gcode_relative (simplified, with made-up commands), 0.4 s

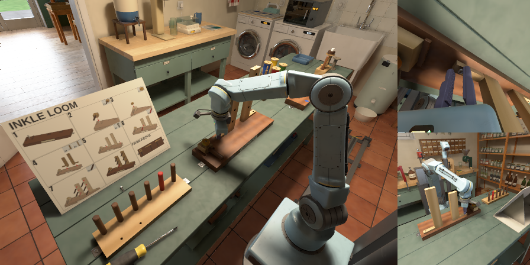R 515 35 53, -1 -5 -100, 74 -68 3, 17. Camera 140 576 601, 51 -57 -65, -72 -70 5

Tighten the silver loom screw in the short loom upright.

G91 G1 X2.1 Y4.5 Z0.5 A1.2 B1.7 C43.2 S17.1
